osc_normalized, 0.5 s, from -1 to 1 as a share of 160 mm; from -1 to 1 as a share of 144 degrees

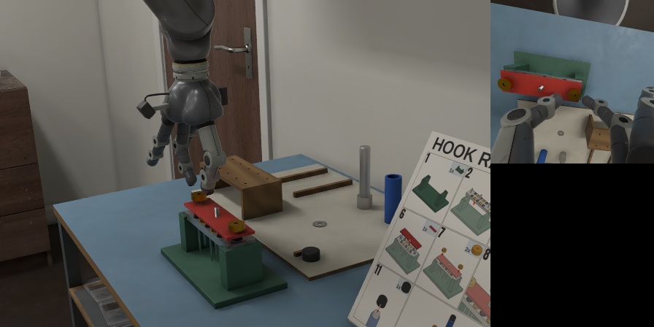R 495 -109 150, 0 0 -100, -2 100 0, 35, tips 0 -30 176, 30 122 160, 0 28 178, -30 125 157. Base. Camera -24 -1138 540, 49 82 -31, 85 -53 -5

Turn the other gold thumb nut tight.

[0.006, 0.021, -0.021, 0.001, 0.001, 0.086, 0.53, 0.000, 0.000, 0.000, 0.000, 0.000, 0.000, 0.000, 0.000, 0.000, 0.000, 0.000, 0.000, 0.000, 0.000, 0.000]
